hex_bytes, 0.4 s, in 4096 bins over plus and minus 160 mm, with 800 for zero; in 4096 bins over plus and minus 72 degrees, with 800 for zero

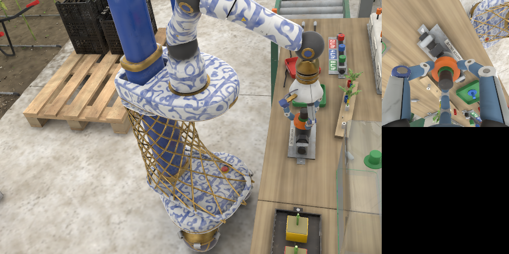R 221 795 826, 0 100 0, -12 0 99, 50, tips 0 -32 145, 29 17 146, -29 16 146. Base. Camera 886, -10 68 72, 99 15 0

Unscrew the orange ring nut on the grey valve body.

7FB7FA8007F88012B4C09800800800800800800800800800800800800
